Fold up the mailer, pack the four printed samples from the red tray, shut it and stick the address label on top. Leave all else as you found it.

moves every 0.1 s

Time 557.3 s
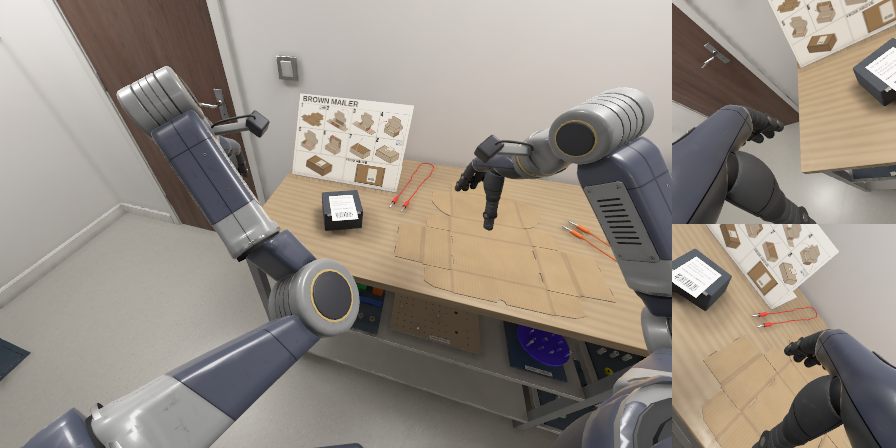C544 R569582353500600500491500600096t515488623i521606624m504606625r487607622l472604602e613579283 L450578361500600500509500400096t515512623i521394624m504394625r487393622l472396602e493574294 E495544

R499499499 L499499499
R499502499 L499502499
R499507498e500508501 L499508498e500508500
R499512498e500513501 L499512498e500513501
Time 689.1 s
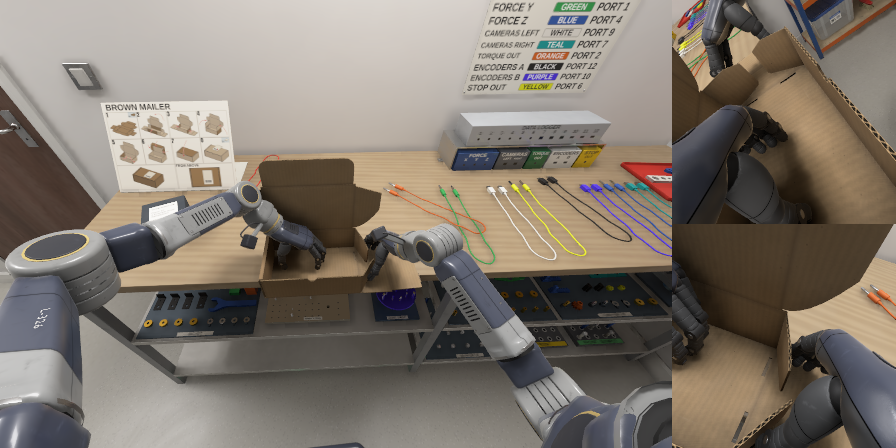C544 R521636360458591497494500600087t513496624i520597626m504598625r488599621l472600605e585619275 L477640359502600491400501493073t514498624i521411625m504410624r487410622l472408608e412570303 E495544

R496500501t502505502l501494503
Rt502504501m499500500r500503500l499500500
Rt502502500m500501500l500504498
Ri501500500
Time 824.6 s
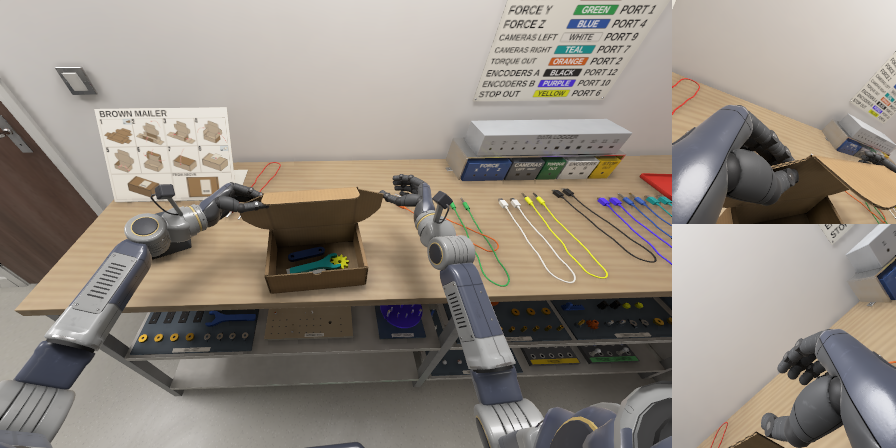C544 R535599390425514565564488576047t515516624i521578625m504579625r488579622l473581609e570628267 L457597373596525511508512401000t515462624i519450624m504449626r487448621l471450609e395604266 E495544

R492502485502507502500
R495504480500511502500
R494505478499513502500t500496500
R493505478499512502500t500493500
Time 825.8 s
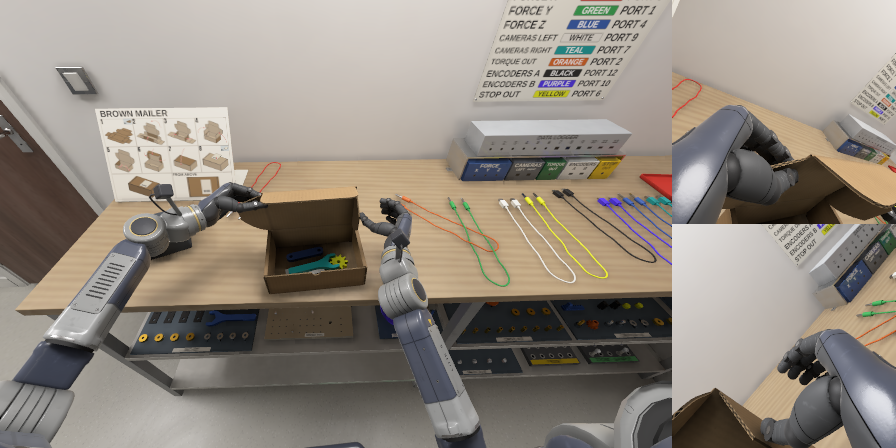C544 R523602372442511581580491559051t514512624i521578625m504579625r488579622l473581609e554633248 L457597373596525512509512401000t515462624i519450624m504449626r487449621l472451609e396604266 E495544

R490498501500487498500
R494498502500486498500t502499500
R497497502500486498500t502499501 Lt502464481l499501500
R497498502500485498500
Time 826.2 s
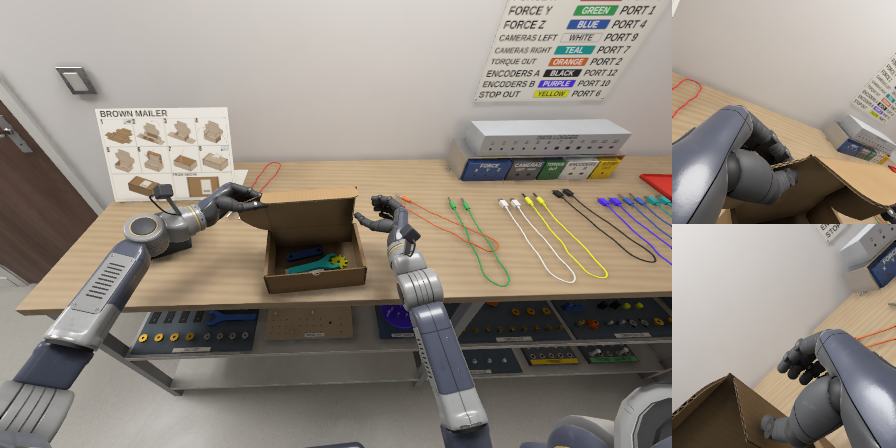C544 R520602373427513567566488574049t515514624i521578625m504579625r488579622l473581609e554633249 L457597373596525512509512401000t515462624i519450624m504449626r487449621l471450609e396604266 E495544

R496498503501485497500e512499512
R496498503501485497500t502498500
R496499504500484497500
R494498504500480497500t501498500
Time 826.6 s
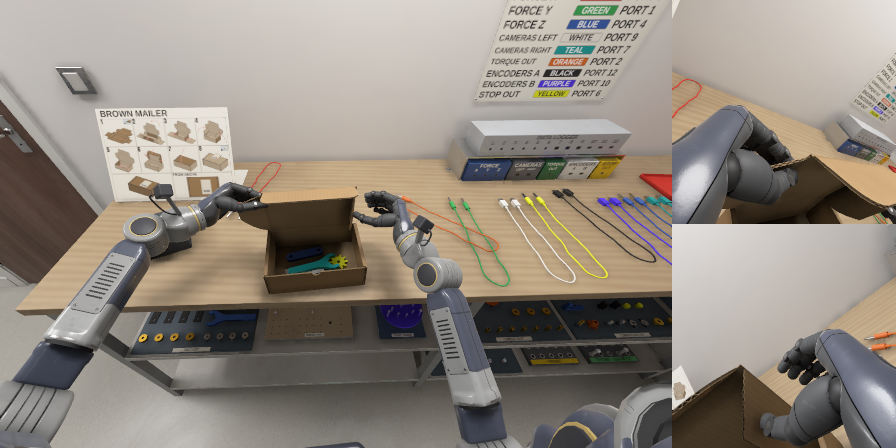C544 R518601374415516551549485586048t516515625i521578625m504579625r488579622l473581609e560632256 L457597373596525512509512401000t515462624i519450624m504449626r487449621l471450609e395604266 E495544

R493498505500477496500
R493498505501476496500
R492499505501476496500
R491498505500476496500t500499500
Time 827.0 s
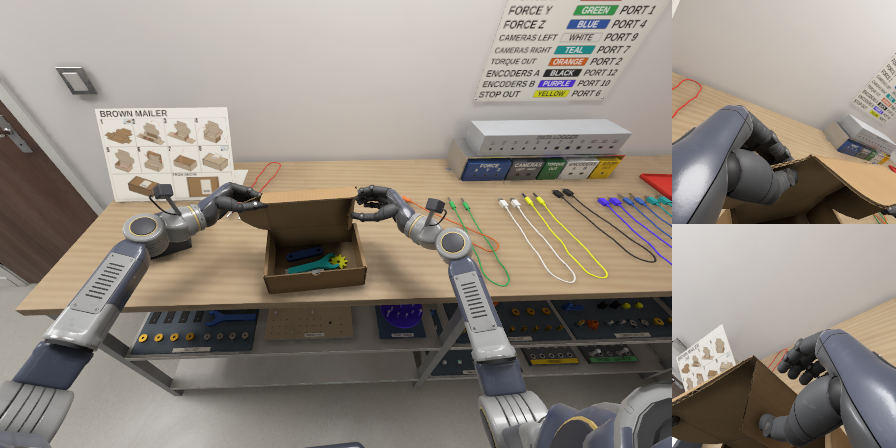C544 R513601375403522513510483598049t516514625i521578625m504579625r488579622l473581609e572627269 L456597373596525512509512401000t515462624i519450624m504449626r487449621l471450609e395604266 E495544

R491497504500479497500t499500500
R495497502501488498500
hold
Rt500501500
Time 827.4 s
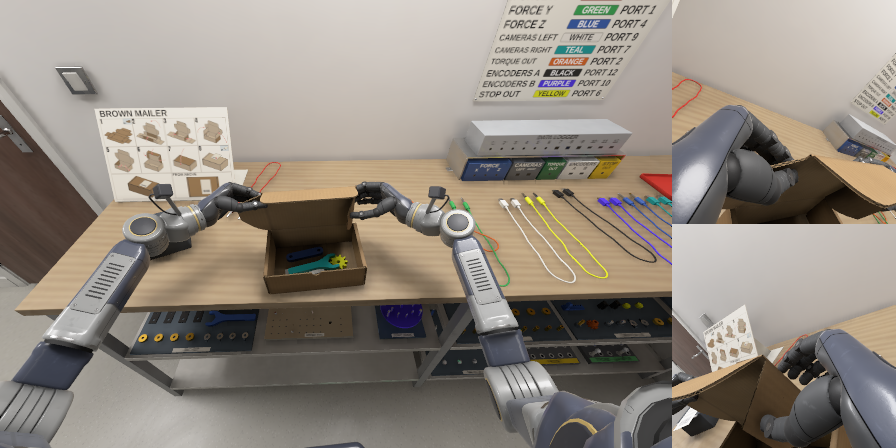C544 R511600375403525498494482598049t515514625i521578625m504579625r488579622l473581609e576621279 L456597373596525512509512401000t515462624i519450624m504449626r487449621l471451609e395604266 E495544

Lt501464481l501502499
R499500500t501505500i500495500m500495500r500495500l500494500
R496500500500499500500
R494500500500498500500i500495500r500495500l500494500
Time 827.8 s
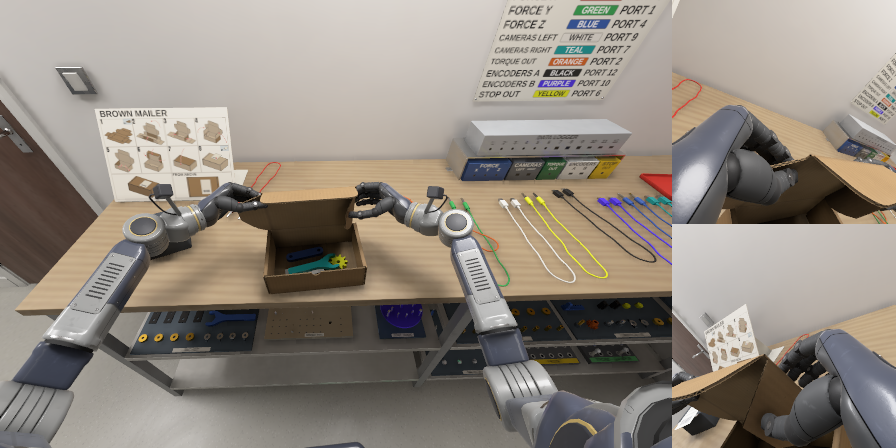C544 R510601375403525497493482598043t515516625i521573625m504574625r488574622l473576609e576621279 L456597373596525512509512401000t515462624i519450624m504449626r487449621l472451609e395604266 E495544

R493500501500498500500t500505499i500495500m500496500r500495500l500494500
R492500501500498500500t500505499i500496500m500496500r500495500l500494500
R492499500500498500500t500500499i500496500m500496500r500495500l500495500
R494499501t500499500i500496500m500496500r500495500l500495500
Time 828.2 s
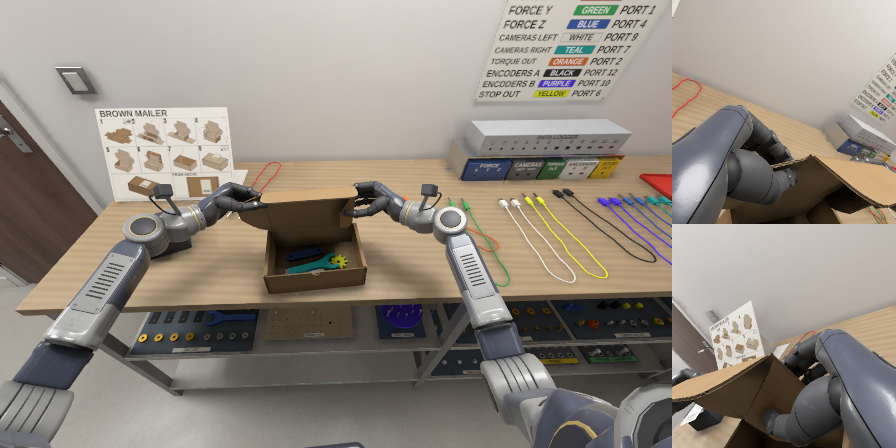C544 R507600376403525494489482598036t514518624i521569625m504570625r488568622l472569609e575620281 L456597373596525512509512401000t515462624i519450624m504449626r487449621l472451609e395604266 E495544

R494500501i500496500m500496500r500495500l500495500
R494500501i500496500m500496500r500495500l500495500
R495499501i500496500m500496500r500495500l500495500
R495499501i500496500m500496500r500495500l500495500
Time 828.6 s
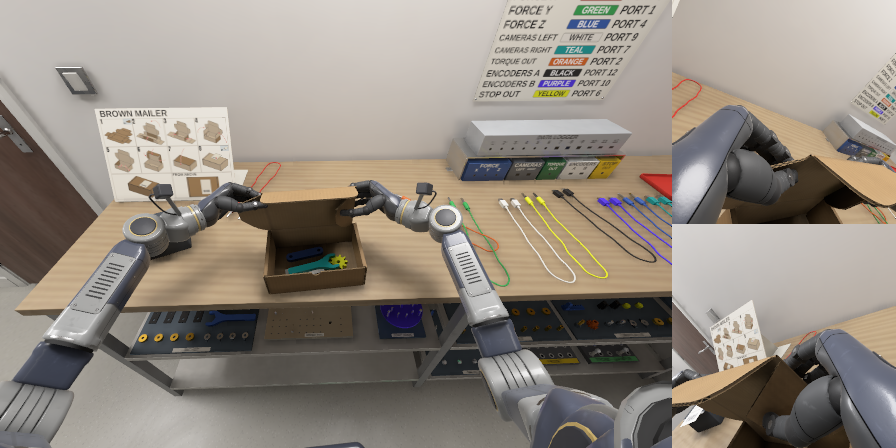C544 R505600376403525494489482598033t514517624i521564625m504565625r488563622l472564609e575620282 L456597373596525512509512401000t515462624i519450624m504449626r487449621l472451609e395604266 E495544

R495499501i500495500m500496500r500495500l500496500
R496500502i500495500m500496500r500495500l500495500
R497500502500500500500i500495500m500496500r500501500l500495500
R498499501i500495500m500496500r500502500l500495500
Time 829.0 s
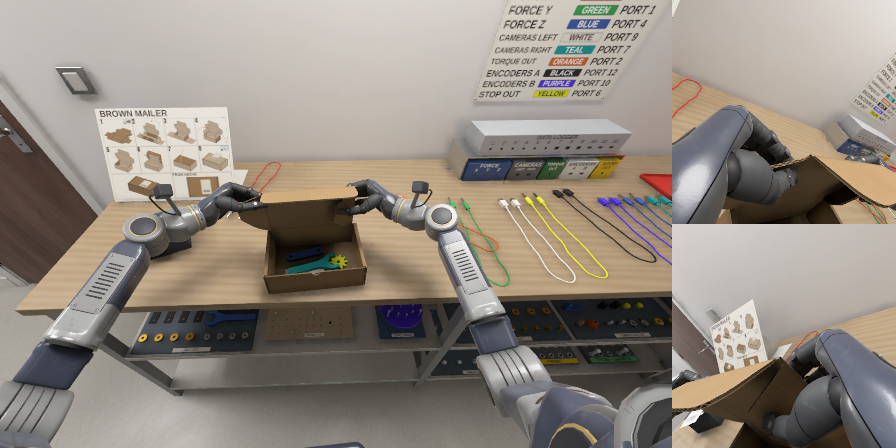C544 R503600377403525494489482598027t514516624i521558625m504560625r488559622l472557609e574619284 L456597373596525512509512401000t515462624i519450624m504449626r487449621l472451609e395604266 E495544

R499499501500500500500i500495500m500495500l500495500
R499500501m500495500l501500500 Li501514494m502516491r500502499l499501500
R499500501i501500500m500495500
R499501501i500501500m500495500
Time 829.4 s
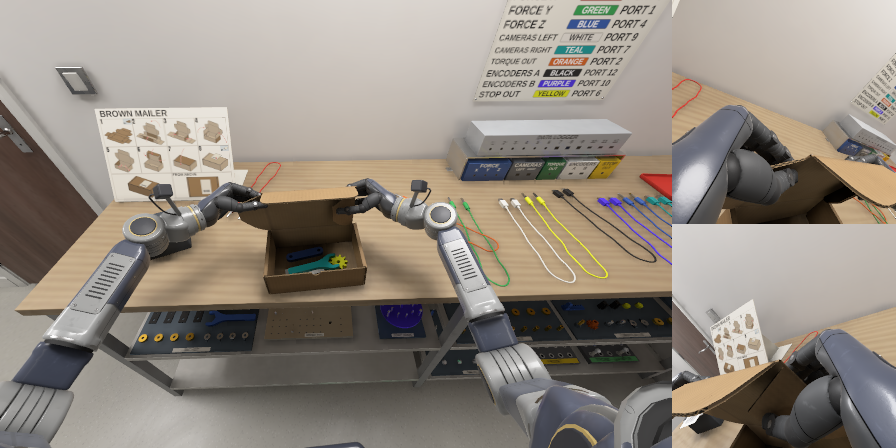C544 R503600378403525494489482598024t515516624i521555626m504555625r488561622l473556609e574619284 L456597373596525512509512401000t514462624i519450625m503449626r487448621l471451609e395604266 E495544

R499503501t501507500i500498499m499500500r500499500
R500505500t501523496i499490496m500497498r500497499
Rt502536490i499483493m500494496r500496498l500499500
Rt503537487i499480491m501490494r500495498
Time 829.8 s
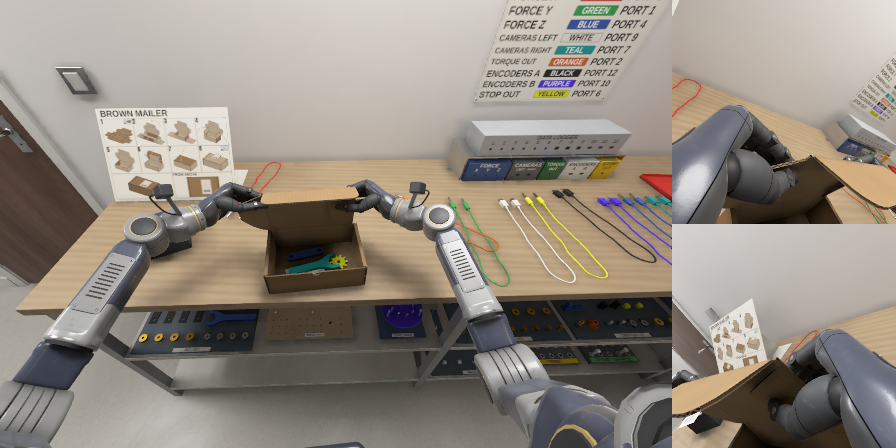C544 R503601379403525494489482598004t516533622i521551624m504552624r488557620l473556609e574619284 L457597373596525511509512401000t514462624i519450625m503449626r487448621l471450610e396604266 E495544

R501501499t502524490i498481490m501490494
Rt502526489i498477490m501486494l500499500
Rt502526489i498476489 Lt499475489i501510495m502510494r500501500
R501502500t502527489l500499500 L503503499t500494498i500502499m500503499r500501500l500501500
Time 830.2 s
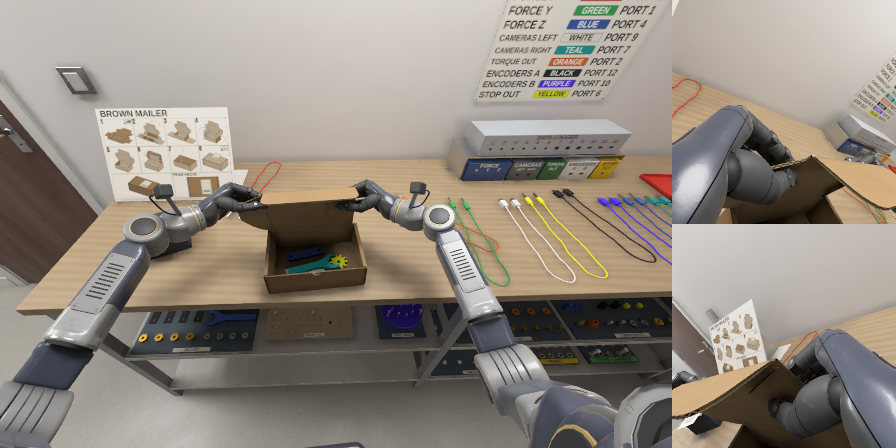C544 R503601379403525494490482598003t515532623i521549625m504550625r488555620l473555609e574619284 L457597373596525511509512401000t515463624i519451624m505449626r487448621l471451610e396604266 E495544

R500504499m501487493l500499500 L503502500t500501500i500499500m499499500r500499500l500499500
L503500500t500502500i499497500m499497500r500497500
R500505499 L502499499t500502499i499496500m500496500r500496500l500497500
Rt502529488l500499500 L501498499t500503499i499493500m500493500r500493500l500494500
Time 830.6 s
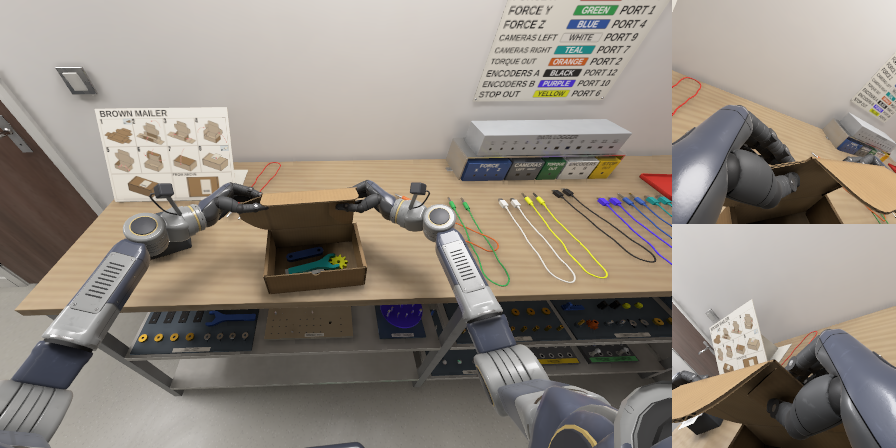C544 R503601379403525494489482598003t516531623i521549625m505550625r488555620l473554609e573619284 L457597373596526511508511401004t515466624i518447624m504446626r487445621l472448610e395603266 E495544

L497497499t500512499i500485501m500488499r500489500l500480500
L488495498t500520500i501482501m500478500r500479500l501473499e495495499
L479493497t500516501i502480501m500482500l500480500e493494497
Rl500499500 L473492497i502487500m500487500r501487500l501488499e493494496
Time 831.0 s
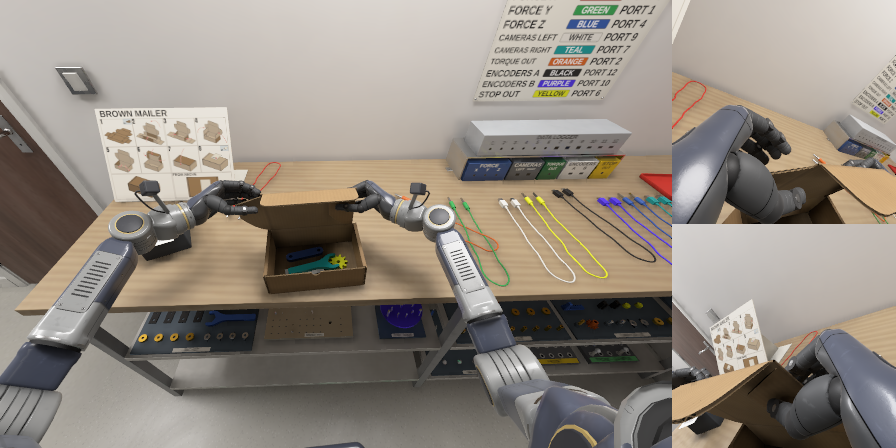C544 R503601378403525494489482598003t516531623i521549625m505550625r488555620l473553609e573619284 L452595372596525511508511401040t515483624i519429625m504427625r487427621l472423609e393602265 E495544

L471492497t500502500
L471492497
Rt501529488l500499500 L473493497500498500500i501499500
L477496499501493499500
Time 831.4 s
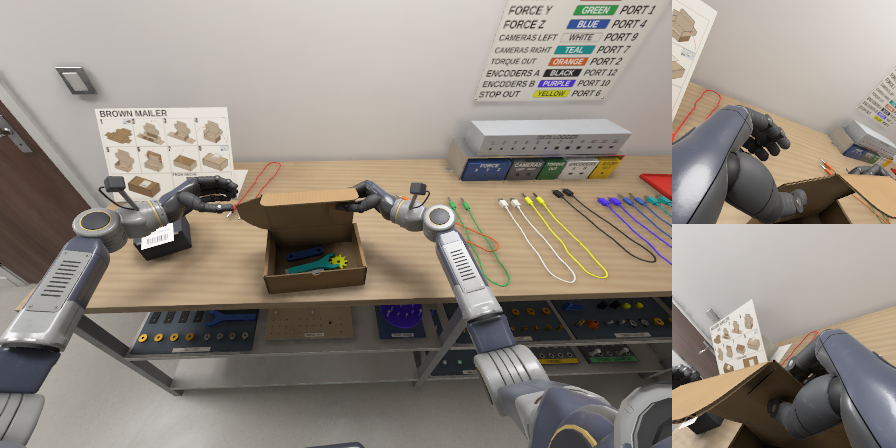C544 R503601379403525494489482598003t516531623i521549625m505550625r488555620l472552609e573619284 L438592371596525514511511401048t515485624i521422625m504422625r488421621l473419609e391600263 E495544

L483500501502488499500
Rl501498499 L489504503502483498500e500509481
L494507505502479497500
L495508506502477497500
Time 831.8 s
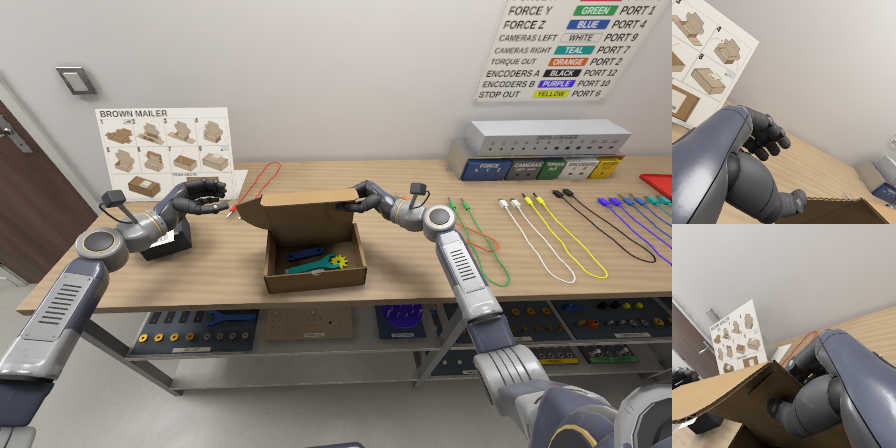C544 R503602379403525494489482598003t516531623i521549625m505550625r488555620l473551609e573619284 L433594374589521540538513408048t515485624i521422625m504422625r488421621l473419609e391604255 E495544

L496507506502478498500
L498505504501484498500
L502501503501491498500e480472501
L504500503501493499500
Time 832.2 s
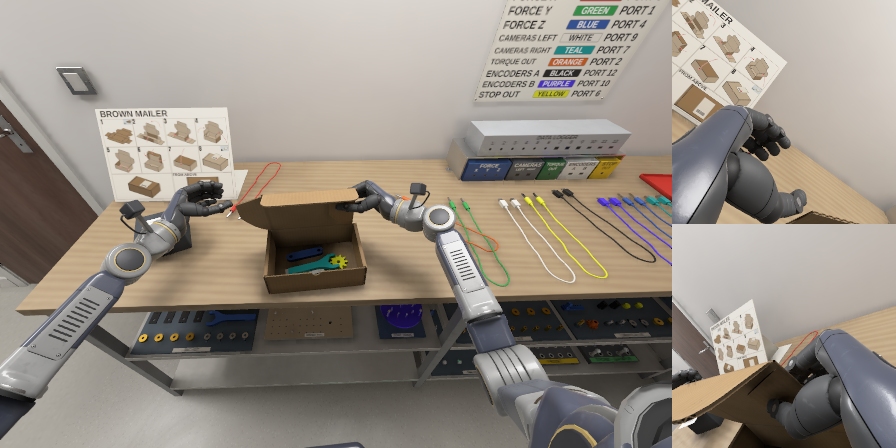C544 R503602379403525494489482598003t516531623i521548625m505550625r488555620l473551609e573619284 L432596377579518559557513419048t515485624i521422625m504422625r488421621l473419609e386599251 E495544

L499502501501492499500
L494503501501491499500
L497505503502488498500
L497506506502482498500
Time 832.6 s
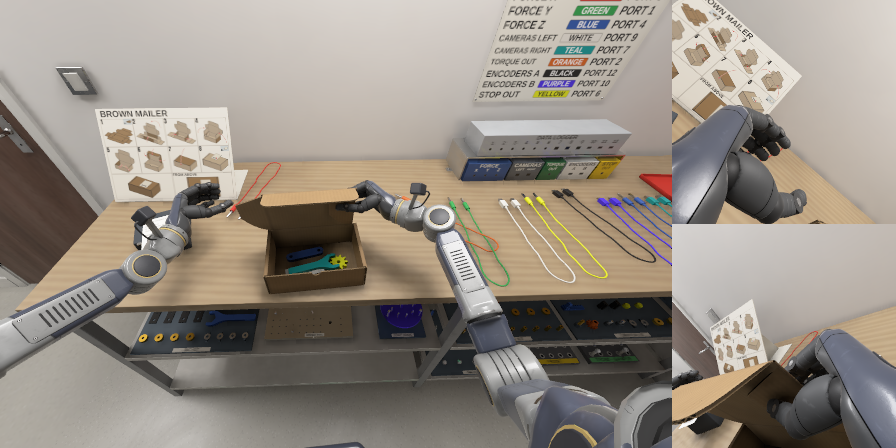C544 R503602379403525494489482598003t516531623i521548625m505550625r488555620l473551609e573619284 L430597378571515569568514427048t515485624i521422625m504422625r488421621l473419609e377576258 E495544

L497507505501483498500
hold
L500501500500498500500
hold
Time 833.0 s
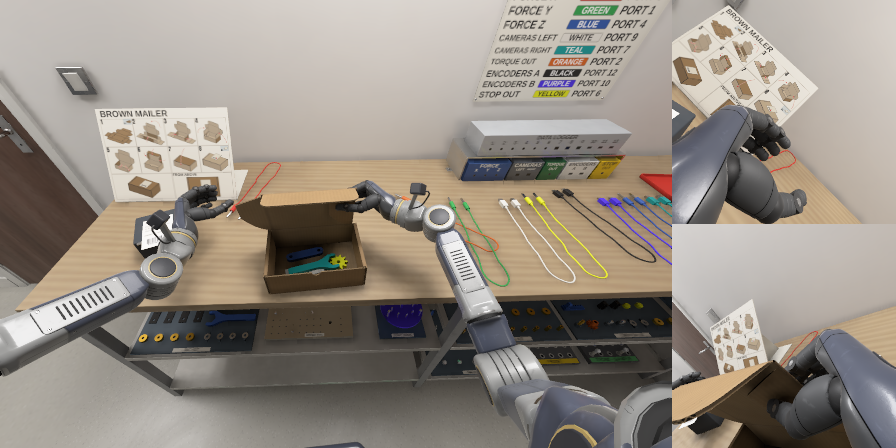C544 R503602379403525494489482598003t516531623i521548625m505550625r488555620l473551609e573619284 L429599379560513579578513439048t515485624i521422625m504422625r488421621l473419609e379574263 E495544

hold
L501499500
L502499500
Rt500529488i497478488l502499500 L509500497500499500500e502497507
L515501493500497500500
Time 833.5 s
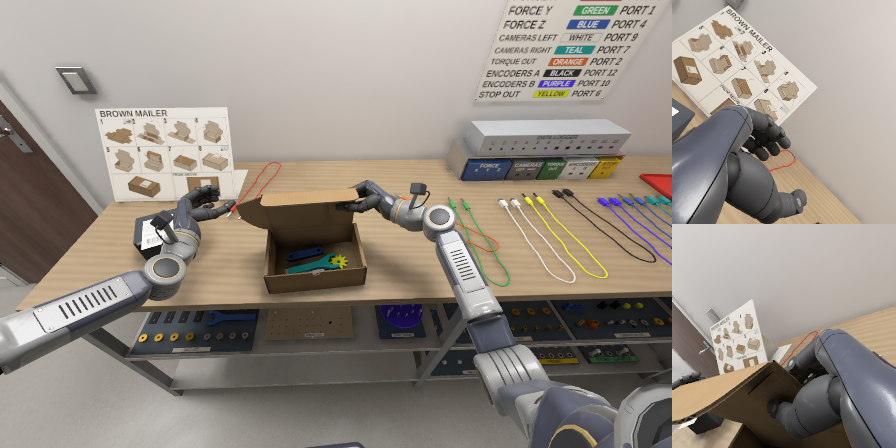C544 R503602379403525494489482598003t516531623i521548625m505550625r488555620l473551609e573619284 L430599379559513580579513439048t515485624i521422625m504422625r488421621l473419609e379573264 E495544

L516501489500495500500
L512502485500493499500
L509503482500490498500
L510504481500488497500
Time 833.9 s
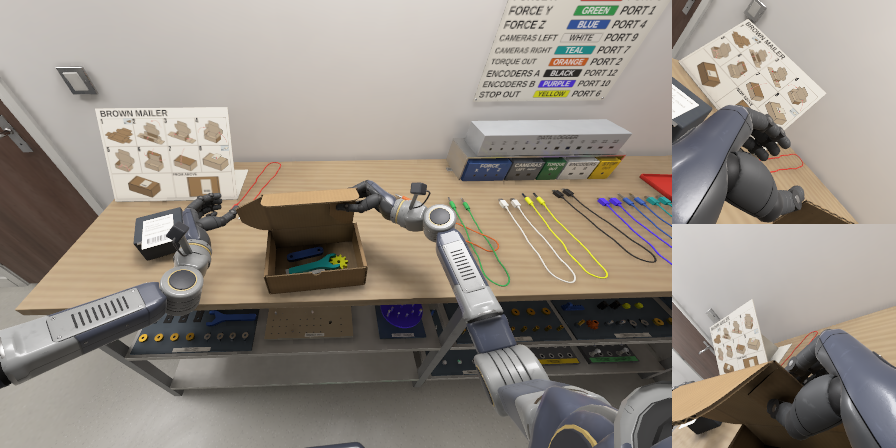C544 R503601379403525494489482598003t516531623i521548625m505550625r488555620l474551609e574619284 L434599373550512586585512449044t514481624i521422625m504422625r488421621l473419609e380576265 E495544

L512504481500489498500t501505500e508516507
L514503482500490498500t501507501e510516509
L517503484500491498500t501509501e512519511
L519503486500493499500t501511501e514519512
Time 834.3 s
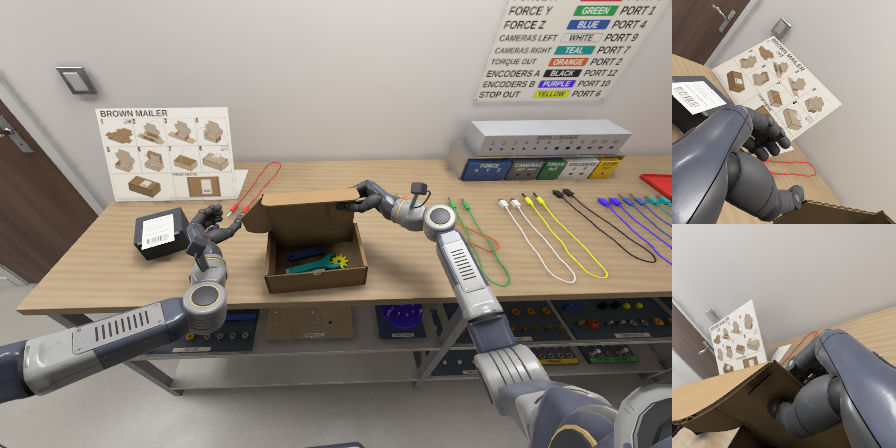C544 R503601379403525494489482598003t516531623i521548625m505550625r488555620l474551609e574619284 L438601365535511593593509464044t514481624i521422625m504422625r488421621l473419609e384583268 E495544

L521502490501495499500t502510501e514517513
L521501492501497499500t502508500e514514513
L521500495t502506500e513511512
Rt500529488l500499499 L520499499500502500500t502504500e510506511
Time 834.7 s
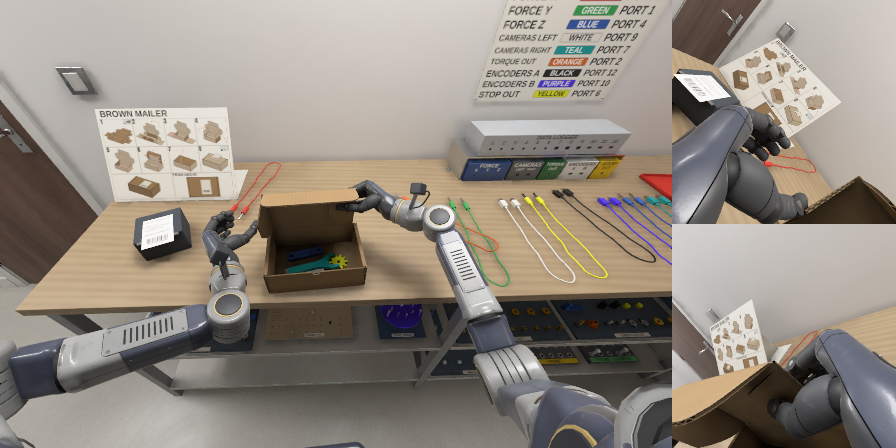C544 R503602379403525494489482598003t516531623i521548625m505550625r488555620l474551609e573619284 L445602362531511594594508468051t515488625i521422625m504422625r488421621l473419609e389589272 E495544

L517499502500508501500t502502500e501496505
L513498504500513502500t502501500e491486498
L509497505500519503500e484475492
L507496505500523504500t501502500e481468488
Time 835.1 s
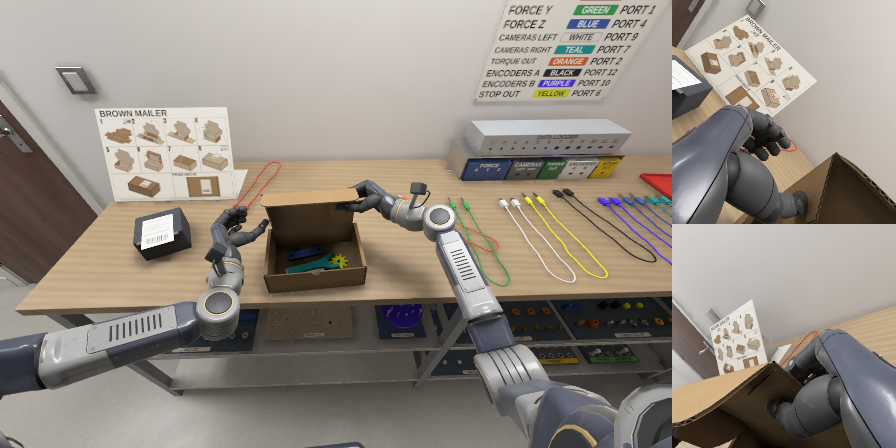C544 R503601379403525494489482598003t515531623i521548625m505550625r488555620l473551609e573619284 L452601364552512585584512447049t516486624i521422625m504422625r488421621l473419609e386583272 E495544

L506497506500523504500t501502500e483470487
L505498507499523504500t501501500e487474488
L506498507499524504500e490482488
L506498507500524504500e493493488
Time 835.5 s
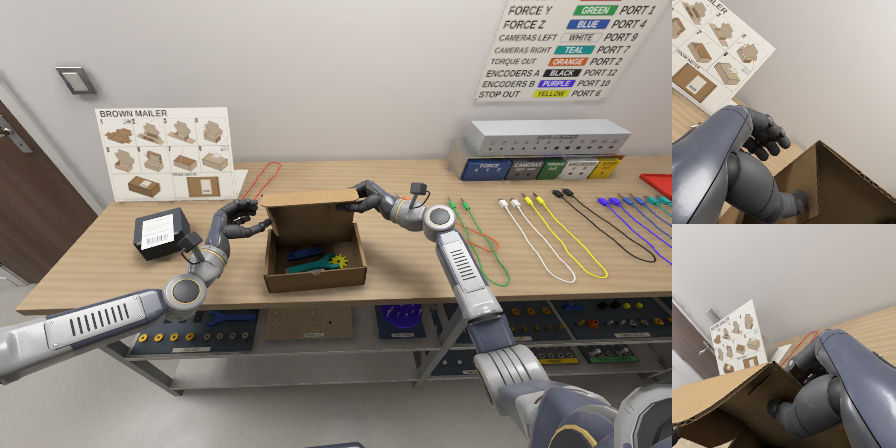C544 R503601379403525494489482598003t515531623i521548625m505550625r488555620l473551609e573619284 L456600366578516561559516421049t516486624i521422625m504422625r488421621l473419609e380572266 E495544

L505499505499520504500
L504500504499516504500t500501500e499506494
L505500504500514503500e501495505
L505500505499514503500e503474518
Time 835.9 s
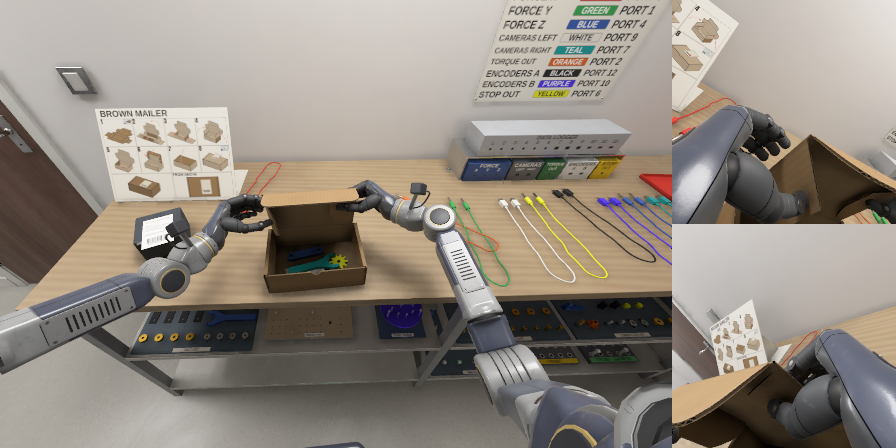C544 R503602379403525494489482598003t515531623i521548625m505550625r488555620l473551609e573619284 L457600367588521542539518410050t516487624i521422625m504422625r488421621l473419609e379572264 E495544

L507500505499516503500t499499500e509455531
L507499505499516503500e514452533
L506498502499511501500
L503499500500504500500t499498501
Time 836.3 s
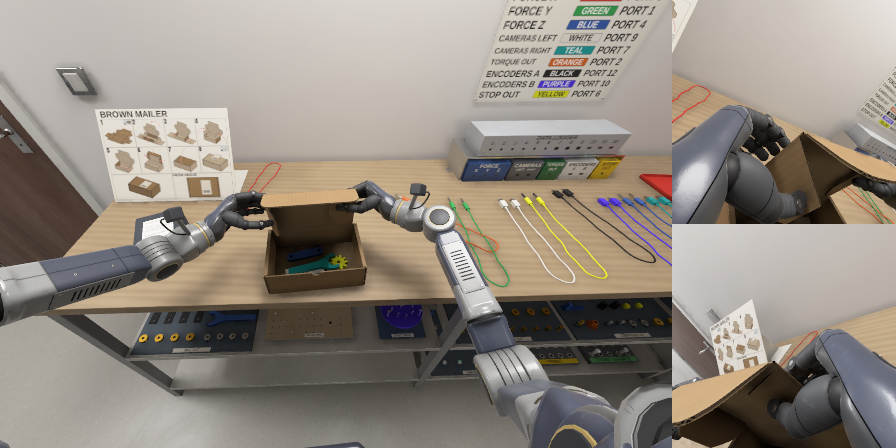C544 R503602378403525494489482598003t515531623i521548625m505550625r488555620l473551609e573619284 L460601368594525522518517403049t515486624i521422625m504422625r488421621l473419609e383555275 E495544

hold
hold
L504500501500500500500t500494499i500505500m500505500r500505500l500506500
L507500502500501500500t501494499
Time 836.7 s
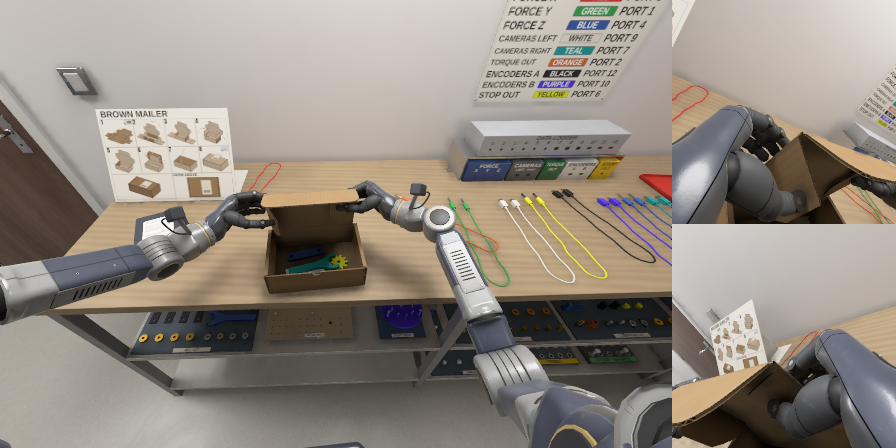C544 R503602379403525494489482598003t515531623i521548625m505550625r488555620l473551609e573619284 L461601369595525521517518403044t514484625i521424625m504424625r488424621l473422609e383555276 E495544

L508500503500502500500t501494499m500505500l500506500
Rt500528488l499499500 L508499503500502501500t500495500i500504500m500505500r500505500l500506500
L508499503500502501500t500501500i500504500m500505500l500505500
L507500503500502500500i500504500m500505500r500504500l500505500
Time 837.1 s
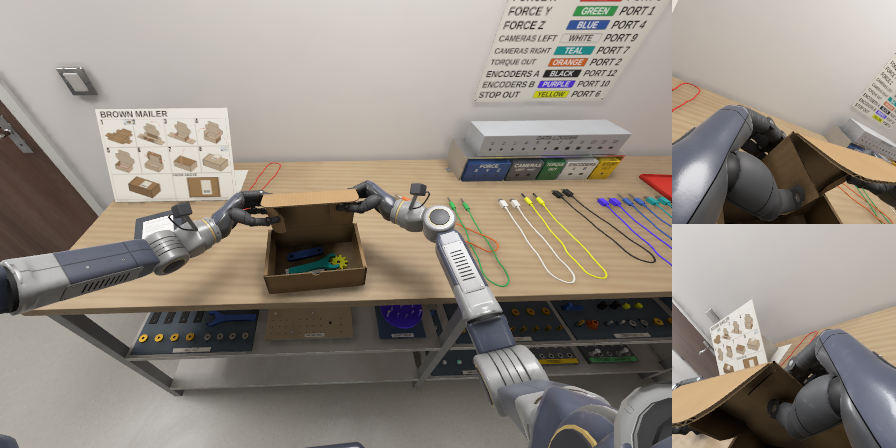C544 R503602379403525494489482598003t515531623i521548625m505550625r488555620l472551609e573619284 L464601370595525518514518403036t514481624i521430625m504430625r488429621l473429609e385554279 E495544

L507500503i500504500m500505500r500504500l500505500
Rl501498500 L507499502i500504500m500505500r500504500l500505500
L505499502i500504500m500505500r500504500l500505500
L505499503i500504500m500505500r500504500l500505500
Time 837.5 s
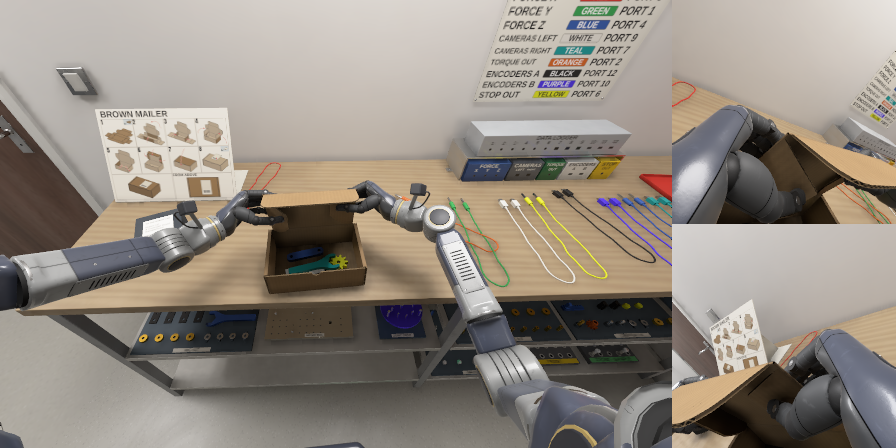C544 R503602379403525494489482598003t515531623i521548625m505549625r488555620l473551609e573619284 L466601371595525517513518402034t514483624i521434625m504435625r488434621l473434609e386555281 E495544

L505499503t501499500i500504500m500505500r500504500l500505500
L505500503i500504500m500505500r500504500l500505500
L505500502i500504500m500505500r500504500l500503500
L503499502i500504500m500505500r500504500l500499500
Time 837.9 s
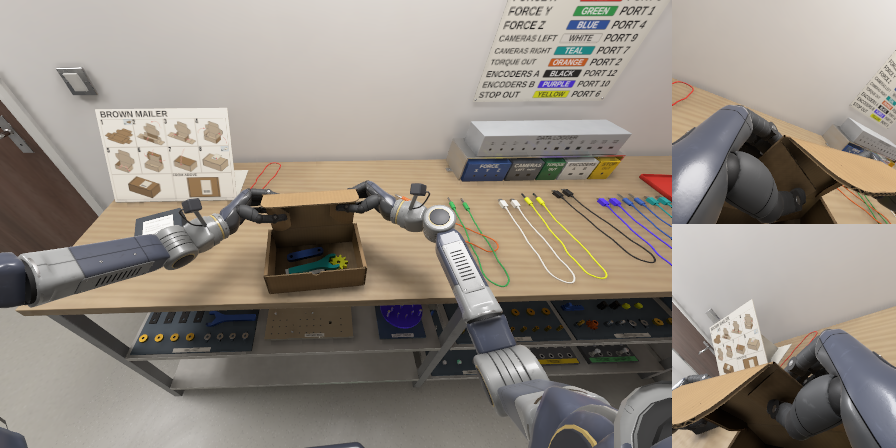C544 R503602379403525494489482598003t515531623i521548625m505549625r488555620l473551609e573619284 L467600372595525518513518403028t514483624i521439625m504441626r488439621l472440609e387555282 E495544

L502499502i500504500m501500500r500504500
Li500504500m500499500r500504500
Rl501497499 L502499501i500505500r500504500
L501499502i500505500r500505500
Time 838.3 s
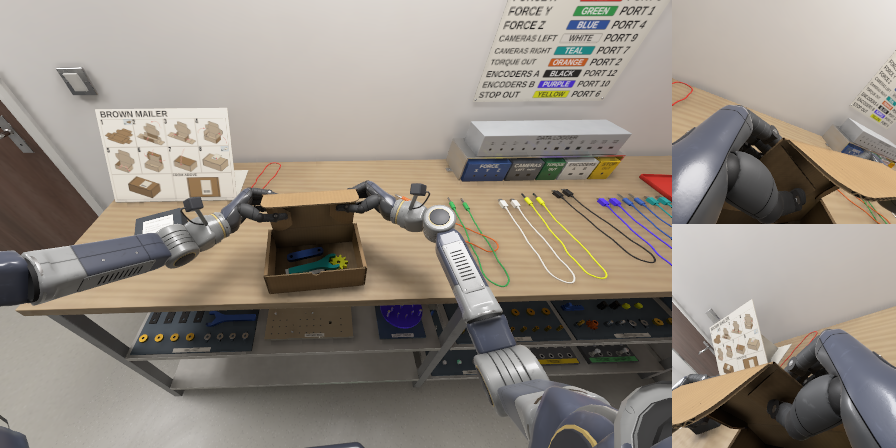C544 R503602379403525494489482598003t515531623i521548625m505549625r488555620l473551609e573619284 L468600373595525518513518403026t514483624i521444625m504441626r488443622l473438609e388555283 E495544

Li500505500r500499500
Lt501489499i500502499m500502499r500501500
Lt502474495i499509496m501506497r500503499l500501500
Lt504462489i499515492m501510496r500504498
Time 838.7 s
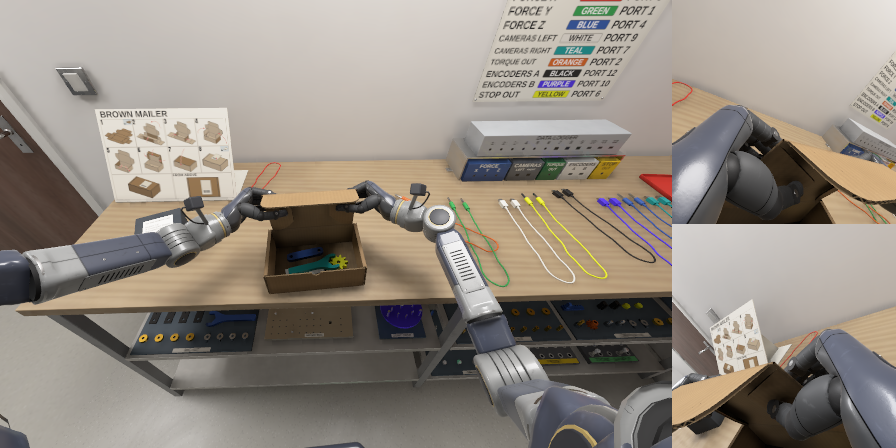C544 R503602378403525494489481598003t515530623i521548625m505549625r488555620l473550609e573619284 L468600373595525518513518403008t515470623i521448624m504445624r488446621l473438609e388555283 E495544

Lt504466487i498519490m501509496r501506498l500502500
Lt503472488i497521489m500509497r501506497
Rt499522493i498484492m500491495l501498499 Li495522490m500509497l500502500
R499503498500500499500t499508498i499494497m500497498l500499500 Lt503472488
R499501497501500499500t500499500i500501500m500501500r500501500l500501500 Li497522489m501509496l500502500
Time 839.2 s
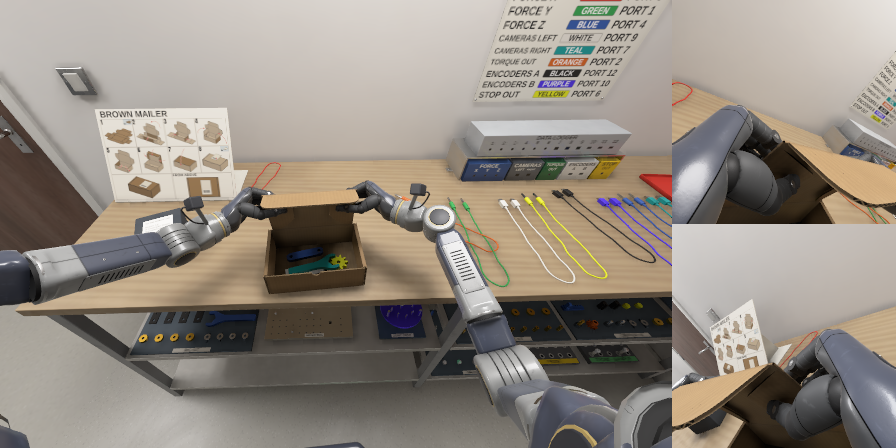C544 R503602378403525494489481598003t515530623i521548625m506549625r488555620l473550609e573619284 L468600373595525518513518403003t515468623i521450625m504448624r488447621l473440609e388555283 E495544

R498500496501501500500t500498500i500502500m500502500r500502500l500502500
R498498495502501500500t500497500i500503500m500503500r500504500l500503500
R499496495t500496500i500504500m500504500r500505500l500503500 Ll500502500
R502496495502500500500t500490500i501520501m500520502r500513501l500519500
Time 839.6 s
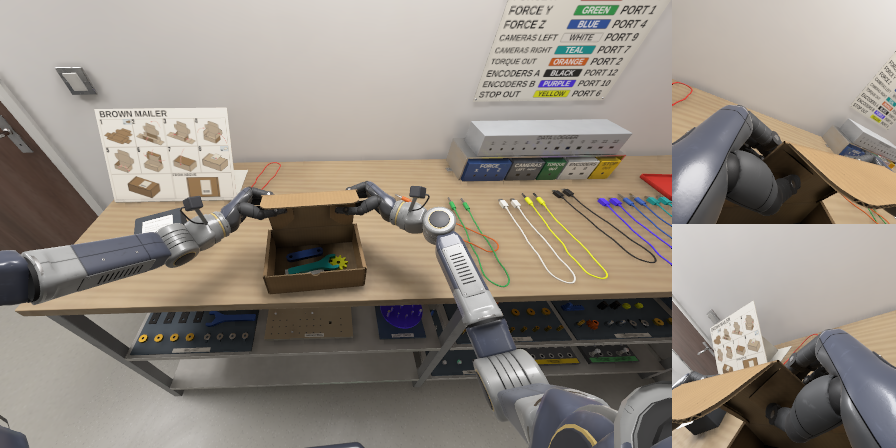C544 R502601377403526495490479597012t515525624i521552625m506553625r488559620l473554609e573620282 L468600373595525518513518403003t515469623i521451625m505449624r488448620l473442609e388555282 E495544

R511497496t501481500i501530499m499522500r500519502l500526500
R520499497t501472499i500531499m499528500r500524502l499525501
R527499499t501472498i499521499m498517499l499519500 Lt503471487m500509495l500502500
R531500500t500487499i499509500m499513499r500512500l501510499e511498499 L501500499500500501500
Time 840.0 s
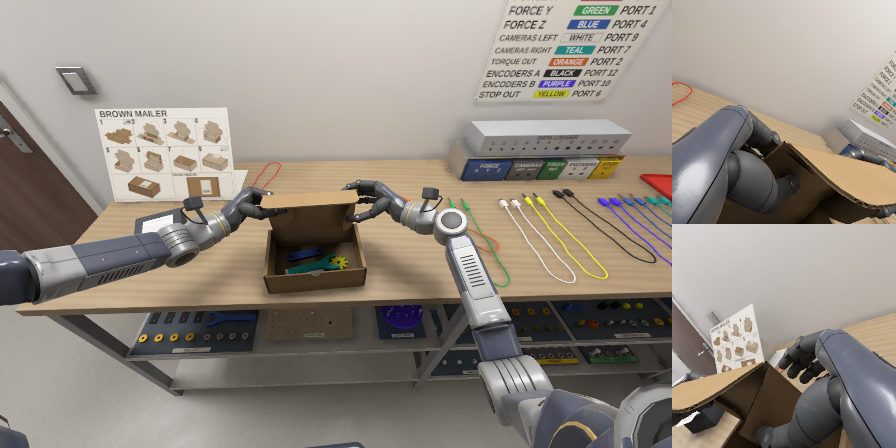C544 R510601376403526496490478597071t516497623i521586625m505582626r488583622l472583611e575621280 L468600373595525518513518403003t515469623i521451625m505449624r488448620l473444609e388555282 E495544

R537498502t500503501m499506500 L501500499501501502500
R539495503500500498500t500511501l501504499 L501501499503503502500
R533486500499501491500t500510501 L502501498504503503500t503471488r500504499l500502500
R523477495498502484500 L502501497504503504500
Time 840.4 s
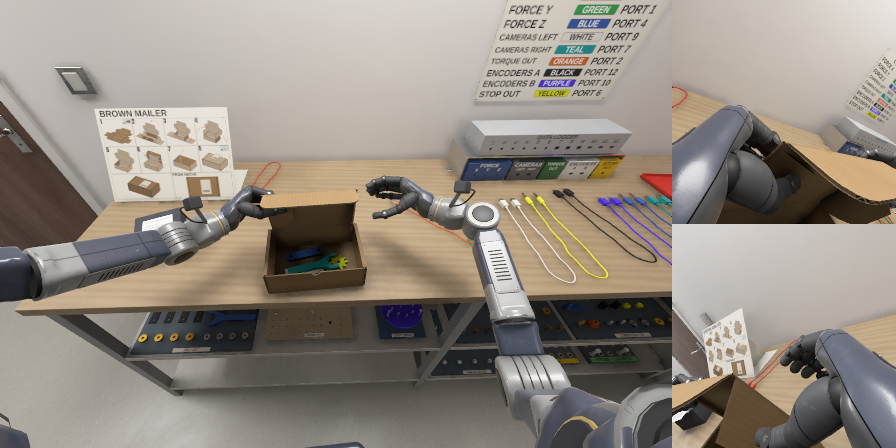C544 R525598377405531497490479597071t515502624i521588625m504588625r488589622l473590609e581617281 L468600373595527516510522403003t516469623i521451625m505450624r488449620l473446609e388554283 E495544

R513470490498502480500 L502502494507502505500e501501501
R506468487498502477500 L502503492510502505500
R496472486498503475500t500501500e526466518 L503505489511502506500t501471487r501504499l500501499
R485478485499503475500e520464520 L503506488513501507500
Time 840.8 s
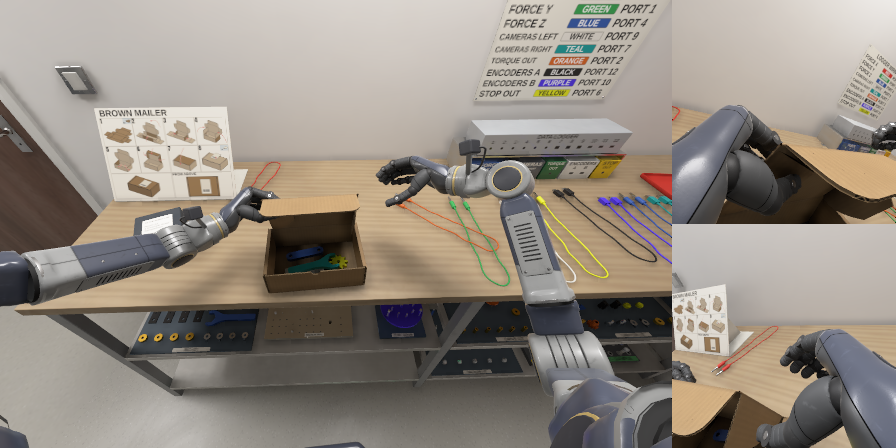C544 R529586373421561499488486598069t515505624i521588625m504588625r488589622l473591609e593606287 L468600370593532517505535406003t516469623i521451625m505450624r488450620l473447609e387556282 E495544

R472486484500503476500e510466524 L502507487514501507500
R461492482500503476500 L502508487513501507500
R453498481499503476500 L502508488513500507500
R449504481499503478500 L502509489513500508500m500509494
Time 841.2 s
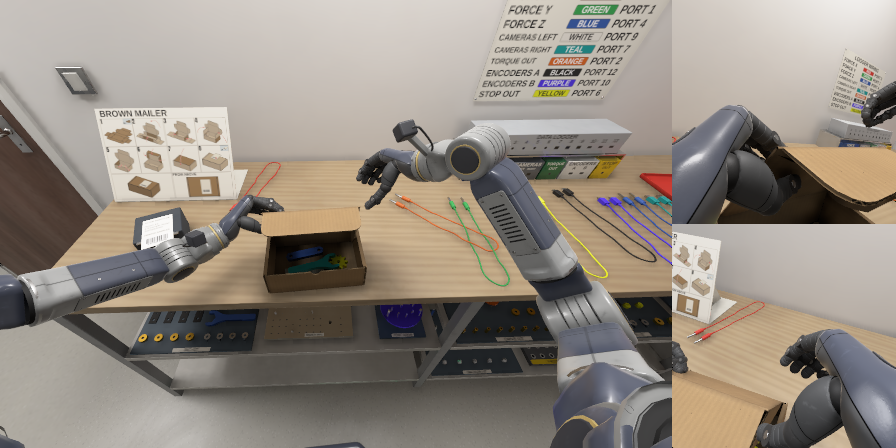C544 R517583366445583501488490599068t515505624i521588625m504588625r488589622l473591609e593590300 L469602366591536522500551414003t516469623i521451625m505450624r488450621l473448608e384563278 E495544

R448510480500502482500 L502510489513500508500
R450516480501502485500e466478528 L502510490513499508500
R455521481500501489500e467486521 L502511491514499507500
R463524483499500493500e469495514 L502511491513499507500
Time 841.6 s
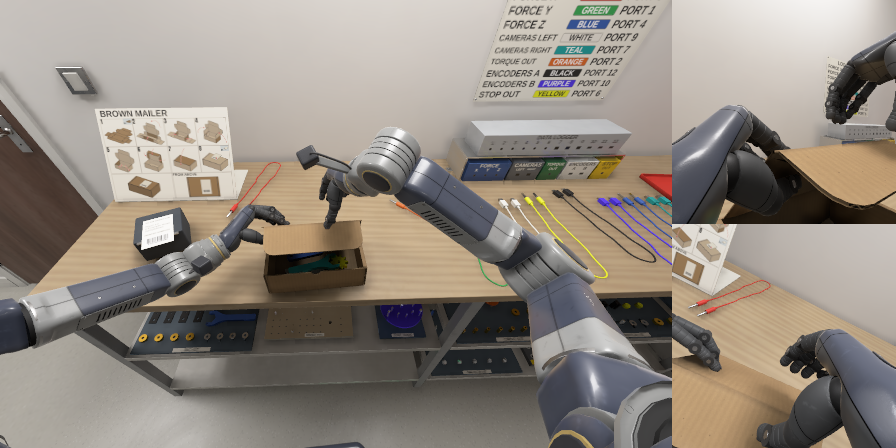C544 R495589358469595503490493599068t515505624i521588625m504588625r488589622l473591609e579581313 L469605362587539530495567426003t516469623i521451625m507451623r489451620l473448608e383571273 E495544

R479524490496500496500 L502508495507499505500
R493521497492500498500
R500516501485500498500 L501502500
R501510503481500498500
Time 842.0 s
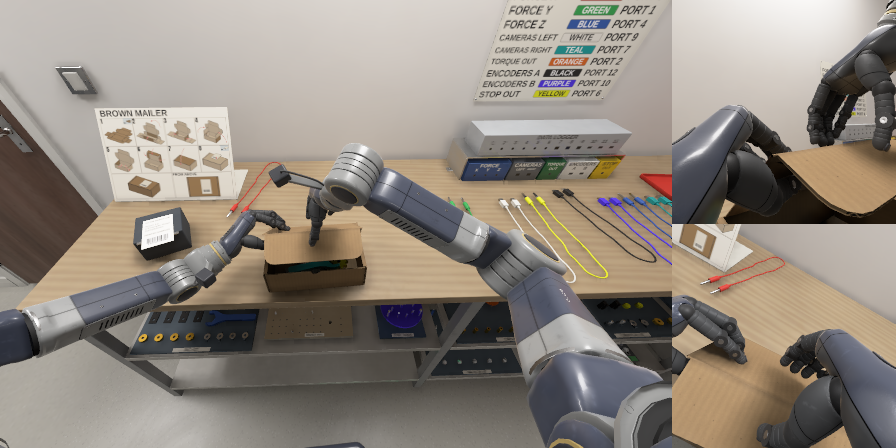C544 R487600354475596490490507599068t515505624i521588625m504588625r488589622l473591609e572582315 L470607360585540534492573433003t516469623i521451625m507451623r489451620l473448608e383574272 E495544

R500504502487500499500
R501501500
hold
hold
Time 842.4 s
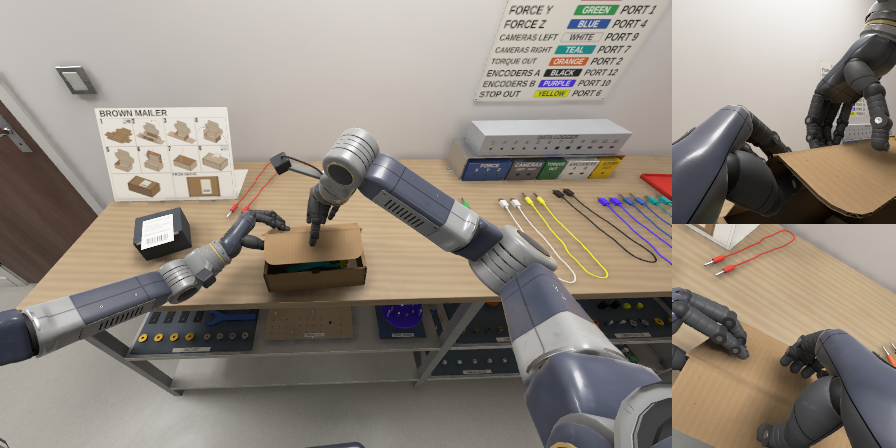C544 R487601354476595479490519598068t515505624i521588625m504588625r488589622l473591609e570581315 L470607360585540534492573432003t516470623i521451625m507451623r489451620l473448608e383573272 E495544

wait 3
R502500499
hold
Lt500470487m498509494
hold
hold
